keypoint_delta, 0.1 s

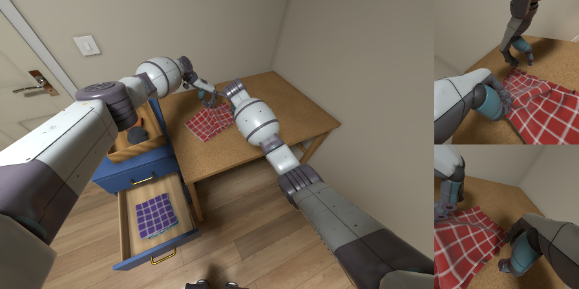R 120 628 706, 0 100 -5, 53 4 85, 44, tips 21 26 153, 30 90 154, 6 90 155. L -54 604 777, -1 100 0, -96 -1 -27, 0, tips 21 -53 151, 30 -69 154, 6 -66 153. Base. Head 3 52. Camera 1493, 0 78 62, 100 0 0

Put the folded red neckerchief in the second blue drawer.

R475499481496502504502499511t500499500i500502500m500501500 L500500500t503481492i499515493m500505498 B500500500
